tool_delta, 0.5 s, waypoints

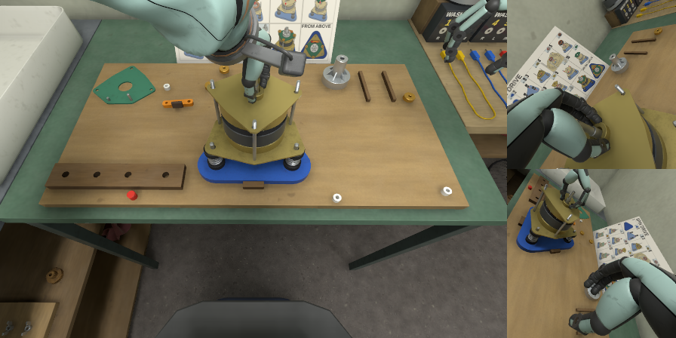R 302 215 295, 0 100 0, -81 0 58, 39, tips 13 13 104, 20 65 105, 5 65 105. L 3 259 287, 3 100 0, -28 1 -96, 20, tips 13 -22 104, 20 -54 105, 5 -55 105. Base. Head 0 46. Camera 1241, 0 87 49, 100 0 0

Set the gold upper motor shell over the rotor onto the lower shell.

R500500500500500500501t500500500i500499500 L500501514499501499503t500502500i500498500m500498500
